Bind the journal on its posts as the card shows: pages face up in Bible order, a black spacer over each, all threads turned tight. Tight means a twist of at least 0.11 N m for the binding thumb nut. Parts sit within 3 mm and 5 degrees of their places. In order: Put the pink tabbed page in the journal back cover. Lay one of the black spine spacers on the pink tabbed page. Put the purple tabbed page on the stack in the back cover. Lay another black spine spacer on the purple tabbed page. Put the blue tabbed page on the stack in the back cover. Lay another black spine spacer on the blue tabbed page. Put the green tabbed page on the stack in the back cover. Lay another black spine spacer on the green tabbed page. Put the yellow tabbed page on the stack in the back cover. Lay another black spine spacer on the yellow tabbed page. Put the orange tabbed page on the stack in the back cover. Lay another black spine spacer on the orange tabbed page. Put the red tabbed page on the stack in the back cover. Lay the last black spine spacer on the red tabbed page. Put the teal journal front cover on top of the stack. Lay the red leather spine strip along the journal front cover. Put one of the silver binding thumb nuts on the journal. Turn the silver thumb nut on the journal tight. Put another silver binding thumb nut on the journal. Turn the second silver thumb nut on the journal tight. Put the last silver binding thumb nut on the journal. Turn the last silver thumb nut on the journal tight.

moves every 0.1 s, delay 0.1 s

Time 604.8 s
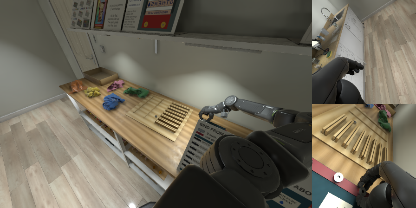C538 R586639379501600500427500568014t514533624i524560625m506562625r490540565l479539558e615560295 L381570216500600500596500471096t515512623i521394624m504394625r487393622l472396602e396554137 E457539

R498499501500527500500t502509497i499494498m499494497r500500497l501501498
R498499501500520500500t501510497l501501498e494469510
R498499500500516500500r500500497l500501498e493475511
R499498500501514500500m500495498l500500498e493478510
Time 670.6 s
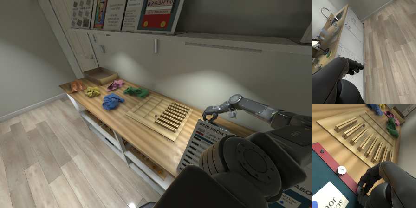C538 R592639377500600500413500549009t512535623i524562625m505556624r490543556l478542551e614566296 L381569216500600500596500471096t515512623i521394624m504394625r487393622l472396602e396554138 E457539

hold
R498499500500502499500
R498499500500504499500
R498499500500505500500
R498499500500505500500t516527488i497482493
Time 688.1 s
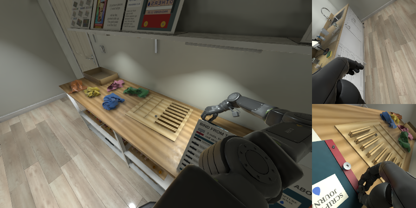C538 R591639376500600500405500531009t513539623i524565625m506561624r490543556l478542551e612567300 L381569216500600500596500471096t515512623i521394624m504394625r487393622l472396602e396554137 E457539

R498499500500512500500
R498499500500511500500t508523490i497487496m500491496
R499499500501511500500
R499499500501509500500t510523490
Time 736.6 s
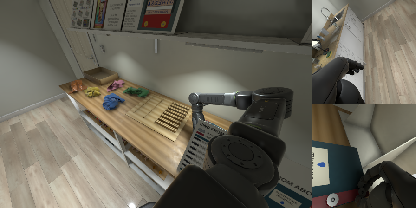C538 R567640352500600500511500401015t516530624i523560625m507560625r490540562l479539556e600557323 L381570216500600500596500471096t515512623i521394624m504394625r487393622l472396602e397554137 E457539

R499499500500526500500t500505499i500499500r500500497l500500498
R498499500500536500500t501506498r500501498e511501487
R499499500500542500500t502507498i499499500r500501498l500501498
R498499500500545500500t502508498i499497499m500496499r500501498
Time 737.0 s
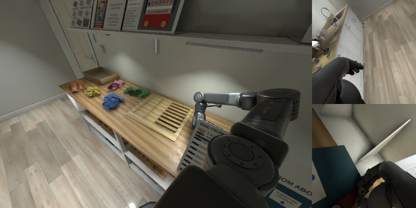C538 R567639352500600500473500404015t515530624i524560625m506560625r490541559l479540554e603556320 L381569216500600500596500471096t515512623i521394624m504394625r487393622l472396602e397553137 E457539

R499499500500546500500t502509498l500501498e517498474
R499499500500546500500t502510497i500496498m500495498r499501498
R499499500501546501500t502511497l500501499
R499499499501546500500t502511497i499495498m500494497l500501499
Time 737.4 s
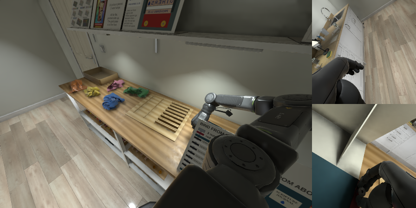C538 R567639352501600500421500439013t515532624i524560624m506560625r490542557l478541552e609555310 L381569216500600500596500471096t515512623i521394624m504394625r487393622l472396602e396554137 E457539

R499499499500545500500i499495499m500494498r500501499
R498499500500541500500
R498499500500534501500t502508498i499496499m500496498e510497470
R498499500501521500500t501503499i500499499m500499499
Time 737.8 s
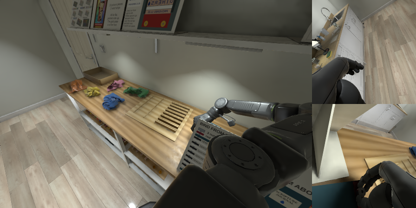C538 R567639352500600499400500493012t515532624i524559625m506559625r490543556l478542551e614553298 L381569216500600500596500471096t515512623i521394624m504394625r487393622l472396602e396554138 E457539

R499499500501508500500t500499500i500501500m500501500r500499500
R499499500500489500500i500502500m500501500
R499499500500474500500t500498500i500502500m500502500
R498500501500462500500t500498500i500503500m500502500
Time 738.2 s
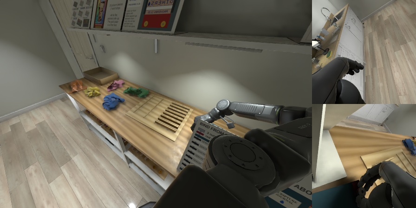C538 R567639352500600500400500495016t514530624i524561625m506561625r490542556l478542551e615553294 L381569216500600500596500471096t515512623i521394624m504394625r487393622l472396602e396554138 E457539

R499500501500457500500t500498500i500502500m500502500
R499499501500455500500
R499499501500454500500t500499500
R498500501500453499500
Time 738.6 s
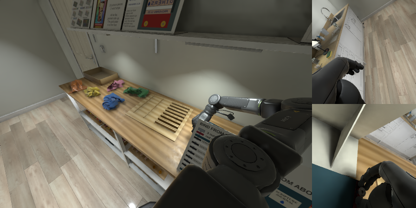C538 R567639352500600500419500441020t515528624i524563625m506563625r490542556l478542551e611555306 L381569216500600500596500471096t515512623i521394624m504394625r487393622l472396602e396554138 E457539

R499500501500454499500i500502500m500503500r500498503l500498504
R499499500500455499500
R499499500499455499500t500501501i500500501m501497500r500499509l501498508
R498499501499459499500t500504501i500498501
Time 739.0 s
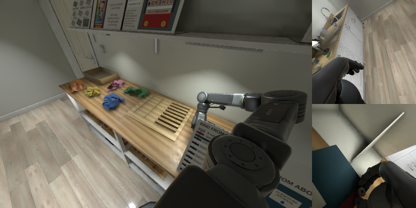C538 R567639352500600501471500404022t515528624i524565625m506566625r490540559l478540554e604556317 L381569216500600500596500471096t515512623i521394624m504394625r487393622l472396602e397554137 E457539

R499500501500466500500i500497500
R499500500500481500500t500506500i500495500m500496500
R499500500500496499500t500503499i500499500m500499500
R499499500500513499500t500507498i499497499m499497499r500500499l500500499
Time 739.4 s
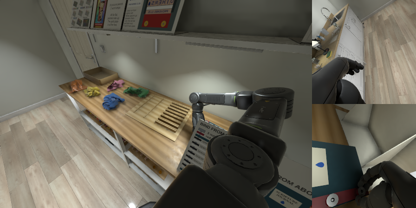C538 R567639352500600500509500400015t515531625i524561625m507561625r490540566l479539560e601557322 L381569216500600500596500471096t515512623i521394624m504394625r487393622l472396602e397554137 E457539

R499500500500526500500t501510497r500500497l500500497
R500500500500536500500i499497499m500497498l501500497
R499499500500541500500t502510497i500496499m500496499r500500497e514500482
R499499500500543500500t505511497i499495499r500500497l501501498
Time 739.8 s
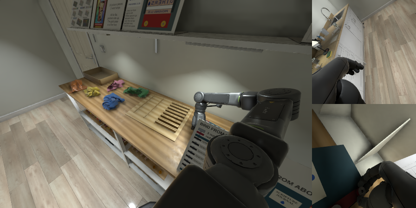C538 R567639352500600500465500406013t511532624i524561625m506560625r490540563l479539557e604556318 L381569216500600500596500471096t515512623i521394624m504394625r487393622l472396602e397554137 E457539

R500499500500544500500t508512497i499494499m500495499l500500498
R501499499500540500500t509513496i499493498m500496498r500500497l500500498
R500500499500534500500r500501497l500500498e514500476
R500500499500521500500i498492497l500501498
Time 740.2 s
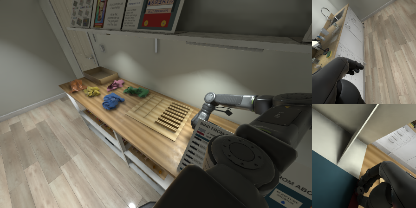C538 R567639352500600500425500434010t512534624i524561626m506557624r490540560l479539555e608555311 L381569216500600500596500471096t515512623i521394624m504394625r487393622l472396602e397554137 E457539

Rt507511497m500498499r500501498l500501498
hold
Ri499493498m500499500r500501498l500501498
hold
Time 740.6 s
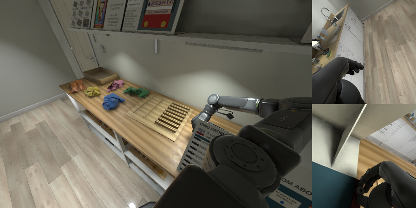C538 R567639352500600500417500444010t513534624i524562625m506557624r490541557l479541552e610556307 L381570216500600500596500471096t515512623i521394624m504394625r487393622l472396602e397554137 E457539

R499499500500501500500t503506499i499496499r500501500l500500499
Rt499500500i499500500m500500499r500499501l500499501
R500500499500494500500t500499500i499501500m500501500
R500500498500481500500t500498500i500502500m500502500
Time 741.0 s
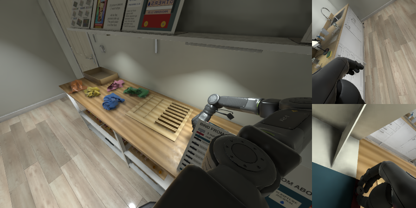C538 R567639352500600500417500445012t513533624i524562626m506557624r491541557l478540552e610556307 L381570216500600500596500471096t515512623i521394624m504394625r487393622l472396602e397554137 E457539

R500500498500468500500t501498500i500502500m500503500
R500500499500459500500t500497500i500503500m500503500
R499500500500454499500t500496500i500504500m500504500
R498500501500453499500i500504500m500504500
